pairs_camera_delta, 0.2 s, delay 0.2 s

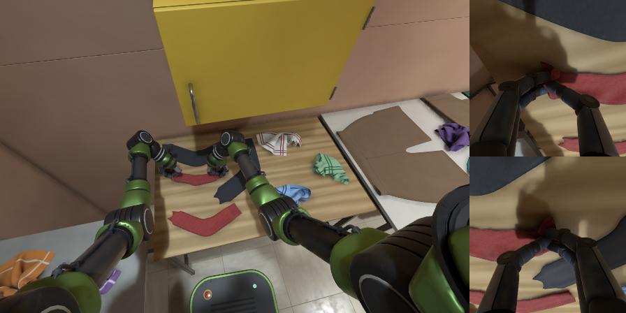R -77 81 957, 0 58 81, 97 -20 14, 0, tips 0 -5 142, 12 5 144, -12 5 144. L -295 86 954, 0 58 81, 99 13 -9, 0, tips 0 6 142, 12 -4 144, -12 -5 144. Base. Head -9 54. Camera 1622, 0 -58 -82

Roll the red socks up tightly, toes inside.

R: position x=-2 y=+2 z=-10 rotation rx=-0.1 ry=-0.1 rz=+0.7 thumb thumb_x=+0 thumb_y=+24 thumb_z=-16 index index_x=+0 index_y=-19 index_z=-11 middle middle_x=+0 middle_y=-19 middle_z=-11 | L: position x=+4 y=+2 z=-10 rotation rx=-0.1 ry=+0.0 rz=+0.0 thumb thumb_x=+0 thumb_y=-23 thumb_z=-16 index index_x=+0 index_y=+18 index_z=-11 middle middle_x=+0 middle_y=+19 middle_z=-11 | base forward=+0 left=+0 turn_left=+0.0 | head pan=+0.0 tilt=-0.1
